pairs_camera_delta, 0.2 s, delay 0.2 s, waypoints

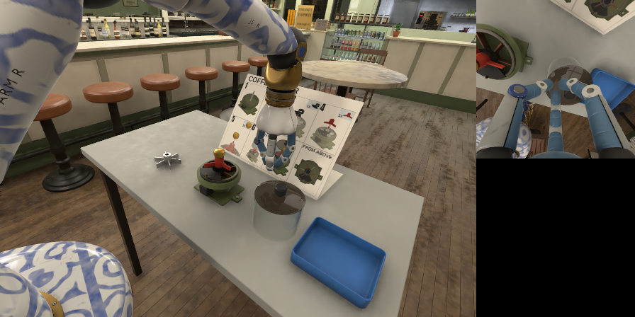R 81 9 568, -3 84 53, 67 41 -61, 11, tips 0 -14 147, 12 7 147, -12 7 147. Base. Camera 1280, 4 -85 -53

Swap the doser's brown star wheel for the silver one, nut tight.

position x=-49 y=-35 z=+14 rotation rx=-0.7 ry=+14.7 rz=+9.1 grip=+16 thumb thumb_x=+0 thumb_y=-9 thumb_z=+0 index index_x=+8 index_y=+4 index_z=+0 middle middle_x=-8 middle_y=+4 middle_z=+0 | base forward=+0 left=+0 turn_left=+0.0
